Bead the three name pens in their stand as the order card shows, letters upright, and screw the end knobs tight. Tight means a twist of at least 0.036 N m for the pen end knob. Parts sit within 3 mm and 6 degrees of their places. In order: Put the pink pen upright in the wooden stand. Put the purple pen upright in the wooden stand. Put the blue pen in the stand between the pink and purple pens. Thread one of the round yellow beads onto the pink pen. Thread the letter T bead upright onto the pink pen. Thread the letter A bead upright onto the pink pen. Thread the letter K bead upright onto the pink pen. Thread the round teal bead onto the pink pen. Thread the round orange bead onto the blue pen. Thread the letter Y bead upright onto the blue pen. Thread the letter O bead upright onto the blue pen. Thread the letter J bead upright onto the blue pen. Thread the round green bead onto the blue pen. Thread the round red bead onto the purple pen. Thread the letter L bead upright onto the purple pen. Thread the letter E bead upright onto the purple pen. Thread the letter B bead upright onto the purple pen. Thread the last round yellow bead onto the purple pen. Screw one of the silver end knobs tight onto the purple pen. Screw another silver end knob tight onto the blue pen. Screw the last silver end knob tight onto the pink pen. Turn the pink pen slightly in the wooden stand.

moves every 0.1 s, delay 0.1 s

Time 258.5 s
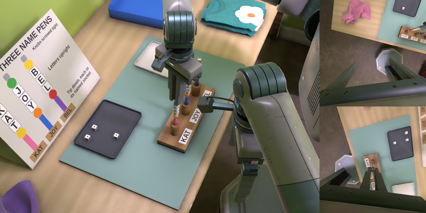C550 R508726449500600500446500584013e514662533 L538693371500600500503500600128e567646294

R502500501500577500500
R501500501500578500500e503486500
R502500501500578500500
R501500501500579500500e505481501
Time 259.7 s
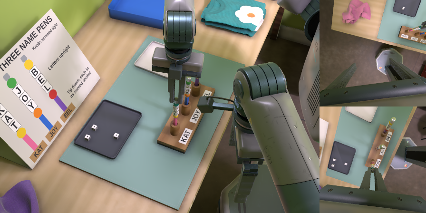C550 R508726449500600500591500460013e518646532 L538693371500600500503500600128e567646294

R501500501499579500500
R501499501500580500500
R501499501500581500500e509476492
R501499501500582500500
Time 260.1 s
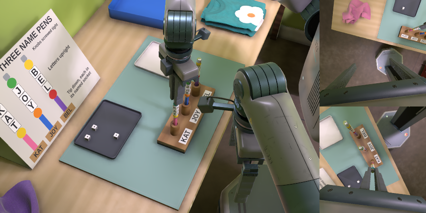C550 R508727449500600500528500404013e521639531 L538693371500600500503500600128e567646294

R501499501500582500500
R501499501500582501500
R501500501500582500500e512472486
R501499501500582500500
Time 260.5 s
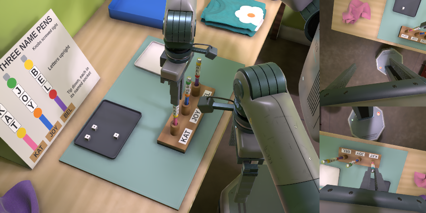C550 R508727449500600500443500418013e525630527 L538693371500600500503500600128e567646294

R501499501500575500500
R501499501500553500500
hold
hold
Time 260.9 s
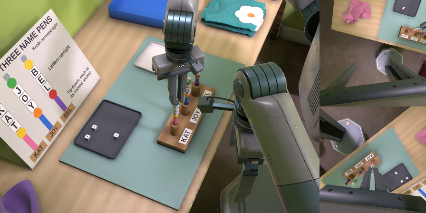C550 R508727449500600500405500470013e528623524 L538693371500600500503500600128e567646294

hold
R501499502500501500500
hold
hold
R501499501500475500510
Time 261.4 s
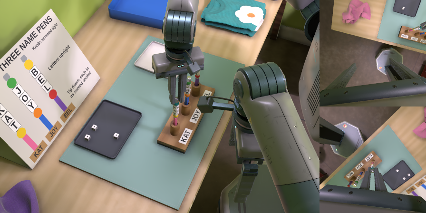C550 R508727449500600500404500473013e529623524 L538693371500600500503500600128e567646294

R501499501500450500500
R501499501500429500500
R501500501500421500500
R501500501500419501500e486529511
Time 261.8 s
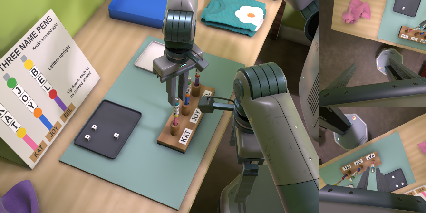C550 R508726449500600500429500430023e525630527 L538693371500600500503500600128e567646294

R501499500500418501500
R501499500500418500500
R501499501500418500500e489527508
R500500501500419500500
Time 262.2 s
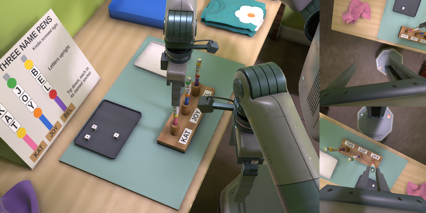C550 R508726449500600500510500401023e521638530 L538693371500600500503500600128e567646294

R501500502500420500500
R501500501500421500500e492524505
R501499501500421500500
R501499500500421500500
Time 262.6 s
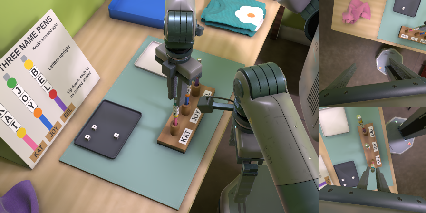C550 R508727449500600500583500444023e519646532 L538693371500600500503500600128e567646294

R501499501500422500500e493521503
R501499501500422500500
R501499501500422500500
R501500501500421500500e495518501
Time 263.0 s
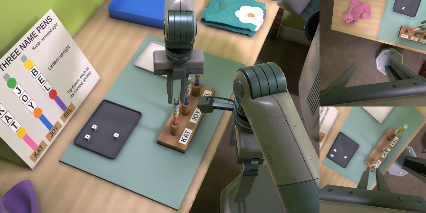C550 R508726449500600500597500526023e517652533 L538693371500600500503500600128e567646294

R501500501500421500500
R501499501500421500500
R501499501500422500500
R501499501500422500500e496516499
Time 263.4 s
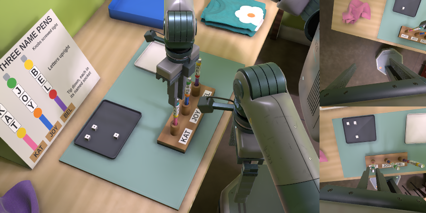C550 R508726449500600500544500590023e515658534 L538693371500600500503500600128e567646294

R501500501501422500500
R501500501501422500500
R502499501500421500500
R501499501500428500500
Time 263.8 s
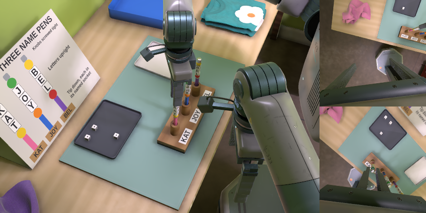C550 R508727449500600500461500592023e514663534 L538693371500600500503500600128e567646294

R501499501500450500500e498508499
R501500501500473501500
hold
hold
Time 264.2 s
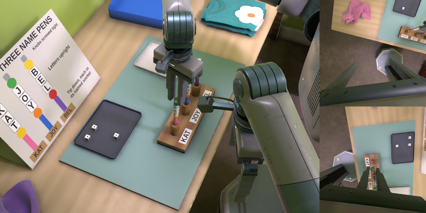C550 R508727449500600500419500559023e514665534 L538693371500600500503500600128e567646294

R501499501500499500500
hold
hold
hold
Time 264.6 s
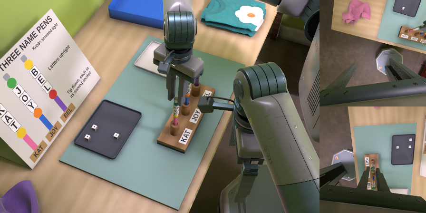C550 R508727449500600500418500558023e514664534 L538693371500600500503500600128e567646294

R501499501500524500487
R501499501500548500500
R501499501500568500500
R501499501500575500500e503486501
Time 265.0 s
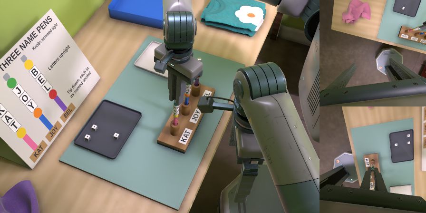C550 R508727449500600500438500578013e514663533 L538693371500600500503500600128e567646294

R501499501500577500500
R501499501500578500500
R501499501500579500500
R501500501500579500500e504484500
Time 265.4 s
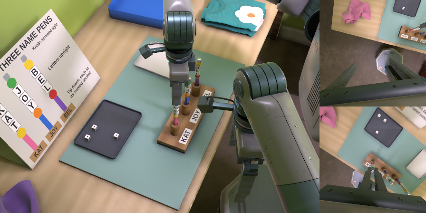C550 R508727449500600500517500599013e515658533 L538693371500600500503500600128e567646294

R501499501500579501500
R502500501500578501500
R502499501500578500500
R501499501499578500500e505483499
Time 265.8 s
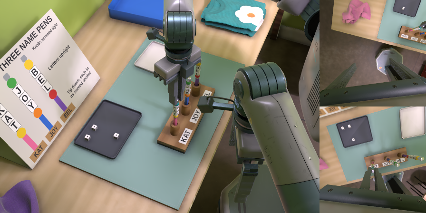C550 R508727449500600501580500561013e516654533 L538693371500600500503500600128e567646294

R501499501499579500500
R501499501500579500500
R501499501500579500500e506481496
R501499501500578501500
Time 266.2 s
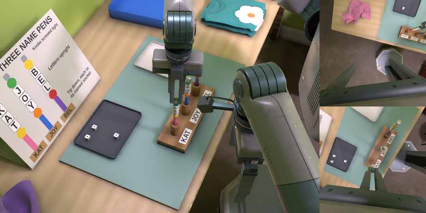C550 R508727449500600500595500469013e518647532 L538693371500600500503500600128e567646294

R501499501500579501500
R502499501500580501500e508477493
R501499500500581500500
R501499501500582500500
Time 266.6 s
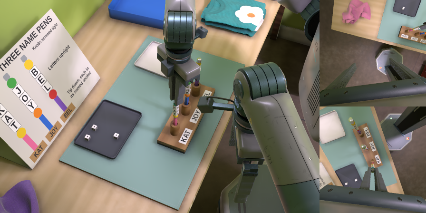C550 R508727449500600500539500408013e521639531 L538693371500600500503500600128e567646294

R501499501500582500500e510474490
R501499501500582500500
R501499501500582501500
R501500501500583500500
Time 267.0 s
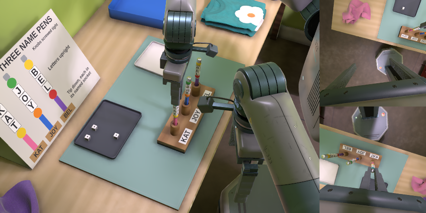C550 R508727449500600500452500412013e524631528 L538693371500600500503500600128e567646294

R501500501500575500500
R501499501500553500500
hold
hold
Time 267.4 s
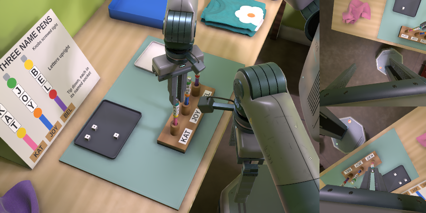C550 R508727449500600500405500468013e527625524 L538693371500600500503500600128e567646294

hold
R501499501500501500500
hold
hold
R501499501500475500510e496508503
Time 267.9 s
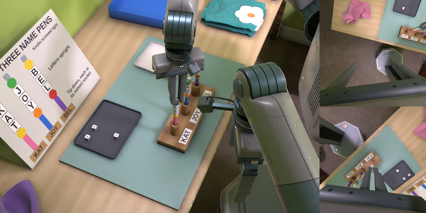C550 R508727449500600500404500473013e527624524 L538693371500600500503500600128e567646294

R501499501500450500500
R501499501500429500500
R501499502500421500500
R501500502500419500500
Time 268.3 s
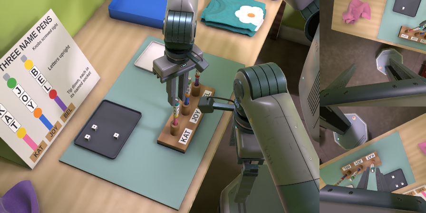C550 R508727449500600500429500430023e524630527 L538693371500600500503500600128e567646294

R501500501500418500500e488528511
R501500501499418500500
R501499500499418500500
R501499501499419500500e491525507
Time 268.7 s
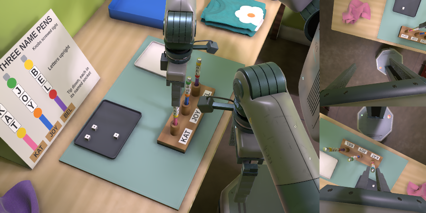C550 R508727449500600500510500401023e521639531 L538693371500600500503500600128e567646294

R501499501500420500500
R501500501500421500500
R501499501500421500500
R501499501500421500500e493521505
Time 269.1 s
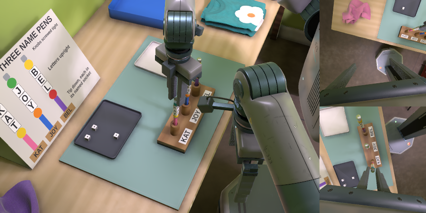C550 R508727449500600500583500444023e518647532 L538693371500600500503500600128e567646294

R501499501500421500500
R501499501500422500500
R501500501500422500500e494520502
R501500501500422500500
